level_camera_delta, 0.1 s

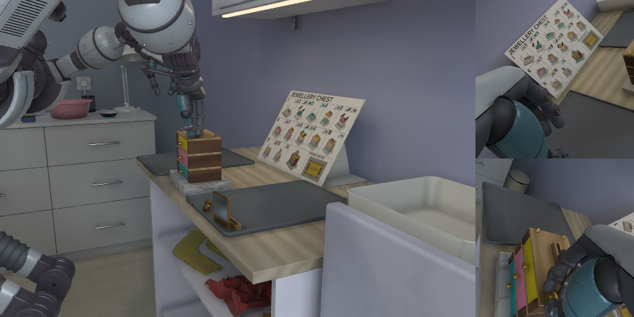R -130 204 1201, 4 100 2, 18 -3 98, 6, tips 21 46 152, 34 72 154, 8 71 154. L -273 118 1597, 5 100 0, -100 5 8, 28, tips 22 -34 153, 34 -83 155, 9 -82 154. Base. Camera 388, 0 23 97, 100 0 0

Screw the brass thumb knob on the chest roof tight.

R500500501500521499494t501513495i498492497m500494497 L500500500500500500501t500500500i500500500m500500500 B500500500
